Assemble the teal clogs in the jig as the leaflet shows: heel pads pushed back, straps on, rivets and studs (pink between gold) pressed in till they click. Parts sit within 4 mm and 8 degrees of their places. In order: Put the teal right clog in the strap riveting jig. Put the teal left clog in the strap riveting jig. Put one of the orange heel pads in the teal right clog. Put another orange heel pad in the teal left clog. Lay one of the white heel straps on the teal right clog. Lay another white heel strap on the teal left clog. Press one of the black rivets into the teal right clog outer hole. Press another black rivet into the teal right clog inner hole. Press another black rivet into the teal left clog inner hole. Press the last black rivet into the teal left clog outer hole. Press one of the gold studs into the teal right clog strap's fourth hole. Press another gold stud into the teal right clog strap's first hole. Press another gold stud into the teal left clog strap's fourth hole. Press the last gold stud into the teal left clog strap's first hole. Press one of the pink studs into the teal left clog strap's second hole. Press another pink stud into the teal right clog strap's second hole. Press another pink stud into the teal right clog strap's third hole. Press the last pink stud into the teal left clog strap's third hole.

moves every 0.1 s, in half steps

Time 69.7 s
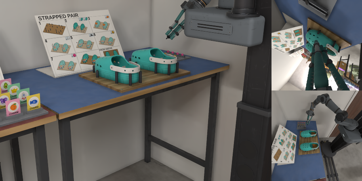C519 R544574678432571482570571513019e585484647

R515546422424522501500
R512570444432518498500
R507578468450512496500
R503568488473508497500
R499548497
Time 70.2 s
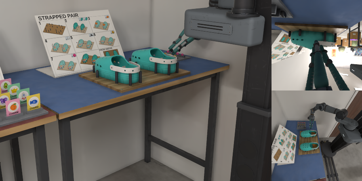C519 R546590665428555457569563465019e592513651

R500528500500502500500
R499514502
hold
hold
hold
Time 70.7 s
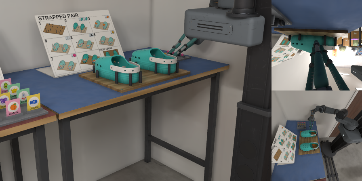C519 R546594665428555458569563465019e592518650

hold
hold
hold
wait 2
R498500495501502498500
R495500491
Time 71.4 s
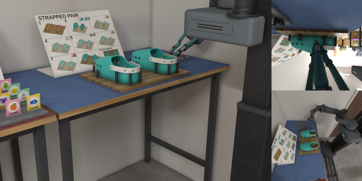C519 R546594664428555459569563464019e592516650

R495500491501500498500
R495500491
R492500492501500498500
R492500492
R492500492
